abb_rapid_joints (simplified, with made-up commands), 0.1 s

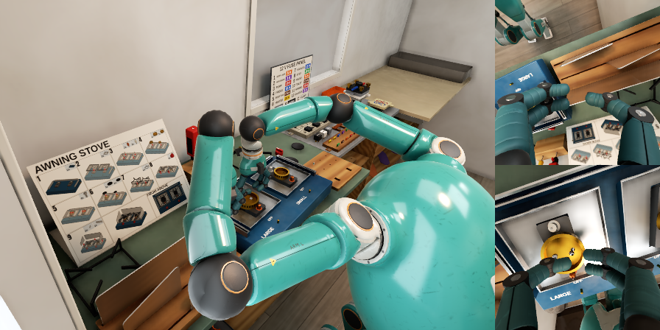R joints 140 12 -87 65 -70 90 -7, 454 162 113, 1 -10 -99, -4 -99 10, 16, tips 0 -17 129, 12 15 130, -12 17 131. L joints 144 120 -83 125 -62 110 115, 331 392 224, 0 0 -100, 25 97 0, 20, tips 0 19 129, 12 -18 131, -12 -18 131. Torso joints 346. Base. Camera -137 725 752, 62 -56 -55, -64 -76 5
T_ROB_R: MoveAbsJ [140.0,12.1,-86.9,65.3,-70.2,90.4,-6.6], v10, fine, tool0;
T_ROB_R: g_MoveTo 15.9;
T_ROB_R: Set_thumb [0.0,-16.7,129.3];
T_ROB_R: Set_index [11.5,15.3,130.5];
T_ROB_R: Set_middle [-11.5,17.4,131.4];
T_ROB_L: MoveAbsJ [144.0,119.8,-83.2,125.0,-62.0,109.6,115.2], v10, fine, tool0;
T_ROB_L: g_MoveTo 20.4;
T_ROB_L: Set_thumb [0.0,19.2,129.3];
T_ROB_L: Set_index [11.5,-18.4,130.7];
T_ROB_L: Set_middle [-11.5,-18.2,130.8];
Set_torso [346.3];
Set_base [0.0,0.0,0.0];

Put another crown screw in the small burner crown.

T_ROB_R: MoveAbsJ [139.8,21.0,-85.9,74.9,-70.0,90.4,-6.6], v400, fine, tool0;
T_ROB_R: g_MoveTo 16.7;
T_ROB_R: Set_thumb [0.0,-17.6,129.4];
T_ROB_R: Set_index [11.5,14.9,130.7];
T_ROB_R: Set_middle [-11.5,16.4,130.4];
T_ROB_L: MoveAbsJ [144.1,119.7,-83.1,125.0,-62.0,109.6,115.3], v10, fine, tool0;
T_ROB_L: g_MoveTo 20.5;
T_ROB_L: Set_thumb [0.0,19.0,129.4];
T_ROB_L: Set_index [11.5,-18.5,130.6];
T_ROB_L: Set_middle [-11.5,-18.7,131.2];
Set_base [-0.1,0.0,0.0];
